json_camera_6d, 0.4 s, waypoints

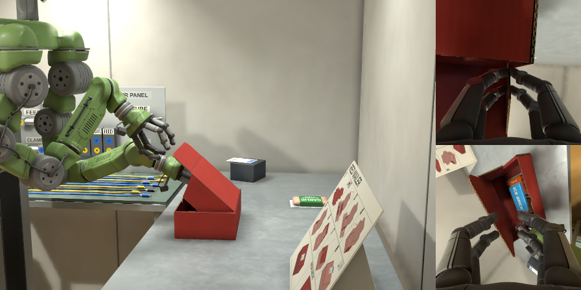R -164 12 1624, 72 70 5, -61 58 54, 34, tips 18 -25 147, 18 25 147, -18 25 147, -18 -26 147. L -35 119 1762, 92 38 2, 3 -12 99, 0, tips 18 8 146, 18 -6 146, -18 -8 147, -18 7 147. Base. Camera 531, -1 -98 -17
{"right": {"position": [-0.164, 0.012, 1.624], "rotation": [-0.345, 0.420, -0.839, -0.606, 0.583, 0.541], "gripper": 0.034, "thumb": [0.018, -0.025, 0.147], "index": [0.018, 0.025, 0.147], "middle": [-0.018, 0.025, 0.147], "ring": [-0.018, -0.026, 0.147]}, "left": {"position": [-0.035, 0.119, 1.762], "rotation": [-0.380, 0.916, 0.127, 0.033, -0.124, 0.992], "gripper": 0.000, "thumb": [0.018, 0.008, 0.146], "index": [0.018, -0.006, 0.146], "middle": [-0.018, -0.008, 0.147], "ring": [-0.018, 0.007, 0.147]}, "base": [0.000, 0.000, 0.000]}

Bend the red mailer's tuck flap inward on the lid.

{"right": {"position": [-0.144, -0.023, 1.667], "rotation": [-0.092, 0.173, -0.981, -0.761, 0.623, 0.182], "gripper": 0.035, "thumb": [0.018, -0.026, 0.146], "index": [0.018, 0.026, 0.146], "middle": [-0.018, 0.025, 0.147], "ring": [-0.018, -0.025, 0.147]}, "left": {"position": [-0.034, 0.119, 1.762], "rotation": [-0.371, 0.920, 0.123, 0.033, -0.119, 0.992], "gripper": 0.001, "thumb": [0.019, 0.000, 0.143], "index": [0.018, 0.006, 0.141], "middle": [-0.019, 0.007, 0.139], "ring": [-0.019, -0.005, 0.141]}, "base": [0.000, 0.000, 0.000]}
